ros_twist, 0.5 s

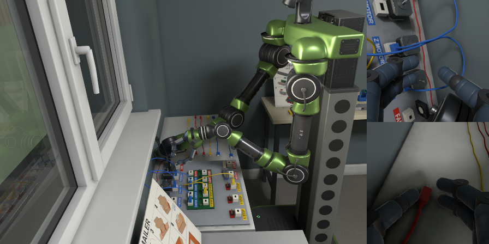R 662 -105 21, -5 -86 -50, -90 -18 40, 22, tips 0 -20 146, 12 19 147, -12 19 146. L 579 166 151, 68 24 -69, 73 -28 62, 23, tips 0 21 145, 12 -19 146, -12 -20 147. Base. Camera 457 1300 877, 6 -90 -44, -100 -3 -8

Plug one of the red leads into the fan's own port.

right_twist: {linear: {x: 0.005, y: -0.001, z: -0.010}, angular: {x: 0.00, y: 0.02, z: 0.04}}
right_gripper: {position: 0.000}
right_thumb: {thumb_x: 0.000, thumb_y: 0.023, thumb_z: -0.007}
right_index: {index_x: 0.000, index_y: -0.015, index_z: -0.005}
right_middle: {middle_x: 0.000, middle_y: -0.015, middle_z: -0.004}
left_twist: {linear: {x: 0.000, y: 0.000, z: 0.000}, angular: {x: 0.00, y: 0.00, z: 0.00}}
left_gripper: {position: 0.023}
left_thumb: {thumb_x: 0.000, thumb_y: 0.000, thumb_z: 0.000}
left_index: {index_x: 0.000, index_y: 0.000, index_z: 0.000}
left_middle: {middle_x: 0.000, middle_y: 0.000, middle_z: 0.000}
cmd_vel: {linear: {x: 0.000, y: 0.000}, angular: {z: 0.000}}
